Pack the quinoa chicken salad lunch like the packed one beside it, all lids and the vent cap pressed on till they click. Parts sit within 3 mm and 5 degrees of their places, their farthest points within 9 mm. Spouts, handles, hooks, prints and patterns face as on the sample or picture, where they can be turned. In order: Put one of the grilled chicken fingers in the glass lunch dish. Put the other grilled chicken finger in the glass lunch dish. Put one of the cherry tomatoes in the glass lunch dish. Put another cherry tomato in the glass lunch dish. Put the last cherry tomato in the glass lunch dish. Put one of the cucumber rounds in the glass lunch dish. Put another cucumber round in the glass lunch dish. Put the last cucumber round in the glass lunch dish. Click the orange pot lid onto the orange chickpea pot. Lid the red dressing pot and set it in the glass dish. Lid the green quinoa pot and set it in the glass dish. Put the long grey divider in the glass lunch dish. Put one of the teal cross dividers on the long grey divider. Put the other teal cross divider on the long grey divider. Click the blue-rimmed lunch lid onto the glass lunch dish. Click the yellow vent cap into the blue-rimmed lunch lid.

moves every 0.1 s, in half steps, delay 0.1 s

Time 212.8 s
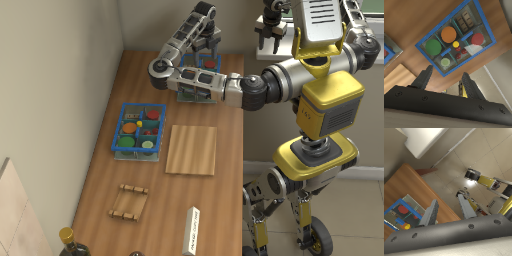C546 R572786633500600500587500450048e639741658 L510785616500600501583499556070e474749556

Le500496498
L500500500
hold
hold
hold
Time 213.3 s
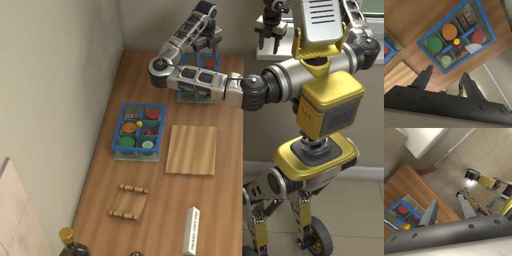C546 R572786633500600500587500450048e639741658 L511783614500600500583500556070e474747556

hold
hold
hold
hold
hold
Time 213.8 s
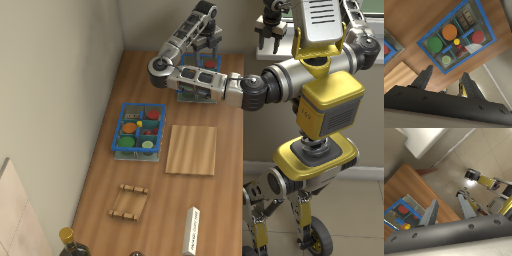C546 R572786633500600500587500450048e639741658 L511783615500600500583500556070e474747556

done
